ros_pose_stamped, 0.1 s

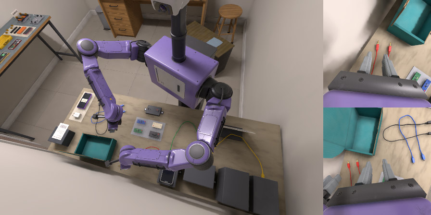R 505 -159 1033, 33 -26 -91, -62 -78 0, 32. L 606 19 961, 32 -28 -90, -65 -76 0, 32. Base. Camera 467 324 1851, -28 -36 -89, -65 75 -10
right_pose: {position: {x: 0.5054, y: -0.1585, z: 1.0332}, orientation: {x: 0.922, y: -0.321, z: 0.203, w: 0.073}}
right_gripper: {position: 0.0318}
left_pose: {position: {x: 0.6059, y: 0.0191, z: 0.9614}, orientation: {x: 0.916, y: -0.337, z: 0.205, w: 0.077}}
left_gripper: {position: 0.0317}
base: {forward: 0.0000, left: 0.0000, turn_left: 0.000}

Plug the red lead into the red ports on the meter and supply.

right_pose: {position: {x: 0.5181, y: -0.1514, z: 1.0330}, orientation: {x: 0.922, y: -0.320, z: 0.204, w: 0.072}}
left_pose: {position: {x: 0.6122, y: 0.0080, z: 0.9244}, orientation: {x: 0.914, y: -0.343, z: 0.202, w: 0.076}}
base: {forward: 0.0001, left: 0.0000, turn_left: 0.000}
